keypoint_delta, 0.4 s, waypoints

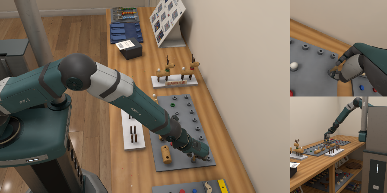R 218 836 504, 4 98 17, 97 0 -23, 11, tips 15 28 124, 15 66 126, 6 43 74. Base. Camera 1707, 1 71 71, 100 -2 0

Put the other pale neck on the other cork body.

R500500500511499497489499502t499507500i501489500m500500500 B500500500
